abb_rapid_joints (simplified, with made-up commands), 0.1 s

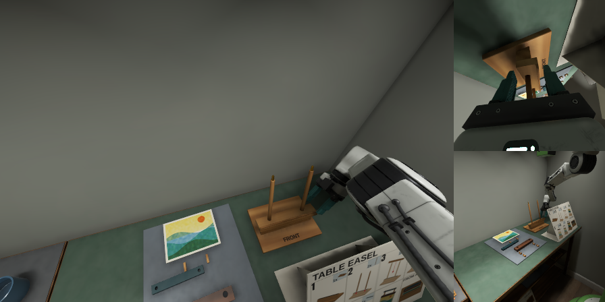R joints 8 71 121 47 81 92 22, 819 -145 96, -36 49 -80, -93 -26 26, 56. Torso joints 600. Base. Camera 522 195 721, 68 0 -73, 1 -100 0
MoveAbsJ [7.9,71.1,120.6,46.6,81.1,92.1,22.2], v10, fine, tool0;
g_MoveTo 56.0;
Set_torso [599.9];
Set_base [0.0,0.0,0.0];

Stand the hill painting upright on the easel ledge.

MoveAbsJ [4.9,75.6,120.2,56.2,79.7,93.8,16.9], v400, fine, tool0;
g_MoveTo 57.5;
Set_base [0.2,-0.1,0.0];
